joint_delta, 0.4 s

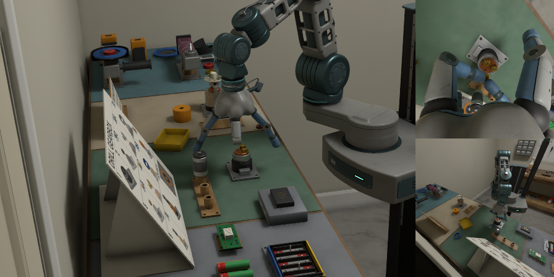R joints 74 -84 5 117 0 58 -53, 422 -100 76, 0 0 -100, 45 89 0, 4, tips 0 -11 128, 102 0 153, 0 12 127, -102 0 154. Torso joints 589. Base. Camera 1201 1320 838, -40 -82 -41, -88 46 -6

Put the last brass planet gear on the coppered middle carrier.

R530469531498499469501496t500503497i500500500m500497498r499500499 B500500500
